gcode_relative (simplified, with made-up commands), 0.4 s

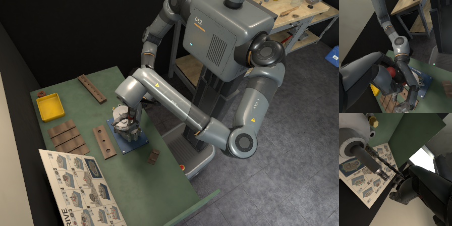R 540 -32 1067, 99 -16 1, 16 98 -15, 14, tips 17 32 124, 25 62 125, 6 62 124, -14 63 121. L 462 -29 1135, 14 1 -99, 55 83 8, 42, tips 17 -18 123, 26 -76 125, 6 -76 125, -13 -40 67. Base. Camera 698 393 1807, -42 -39 -82, -77 62 10

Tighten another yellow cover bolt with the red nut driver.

T1 G91 G1 X0.0 Y0.0 Z0.0 A0.0 B0.0 C0.0 S13.3
T2 G91 G1 X-0.9 Y-0.5 Z-0.7 A0.0 B0.0 C0.0 S26.3
T2 M100 (thumb) -0.1 -10.7 -0.7
T2 M100 (index) -1.0 9.3 -0.6
T2 M100 (middle) 0.0 10.1 -0.5
